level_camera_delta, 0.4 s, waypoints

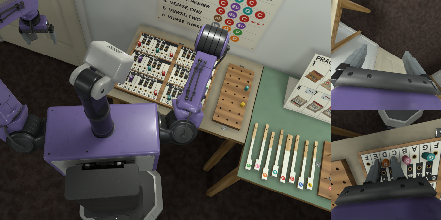R 217 1249 590, -7 98 -20, -94 0 33, 29. L -425 1036 758, 0 100 0, -100 0 -8, 94. Base. Camera 1290, 7 91 41, 100 -8 0

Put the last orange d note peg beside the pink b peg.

R500474500500500500500 L500500500 B500500500
